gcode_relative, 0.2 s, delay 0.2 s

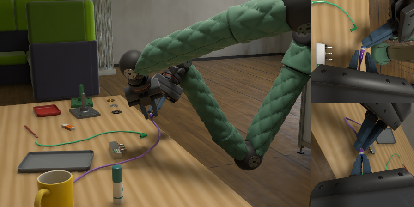R 742 -338 117, 69 27 -68, 72 -41 56, 6. L 769 -306 118, -42 -30 -86, -86 44 27, 21. Camera 1431 882 502, -48 -84 -25, -87 50 -2

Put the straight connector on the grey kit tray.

T1 G91 G1 X0.0 Y-0.1 Z0.0 A0.0 B0.0 C0.0 S0.2
T2 G91 G1 X3.2 Y1.2 Z8.7
